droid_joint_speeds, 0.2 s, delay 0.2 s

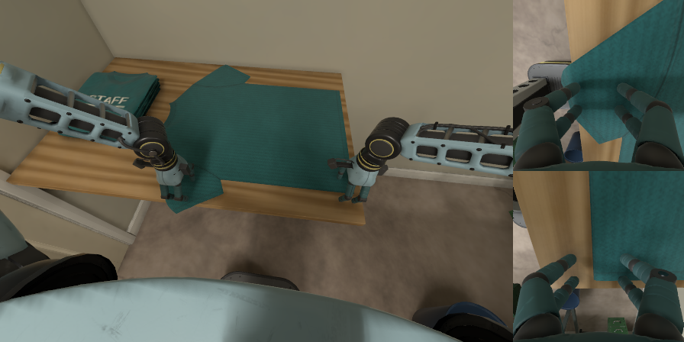R joints 101 50 -126 109 88 -62 57, 435 -220 822, 0 0 -100, 100 1 0, 59, tips 19 -38 131, 19 37 131, -19 37 131, -19 -38 131. L joints -50 136 16 124 -87 40 60, 368 267 823, 0 0 -100, 100 1 0, 50, tips 19 33 131, 19 -33 131, -19 -33 131, -19 33 131. Torso joints 678. Base. Head 8 58. Camera 122 10 1363, 52 7 -85, 14 -99 0

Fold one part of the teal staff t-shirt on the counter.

[-0.02, -0.01, 0.00, -0.01, -0.01, 0.02, 0.00, 0.47, 0.000, 0.000, 0.000, 0.000, 0.000, 0.000, 0.000, 0.000, 0.000, 0.000, 0.000, 0.000, -0.05, 0.02, 0.00, -0.02, -0.03, -0.03, 0.03, 0.55, 0.000, 0.000, 0.000, 0.000, 0.000, 0.000, 0.000, 0.000, 0.000, 0.000, 0.000, 0.000, 0.000, 0.000, 0.000, 0.00, 0.00, 0.00]
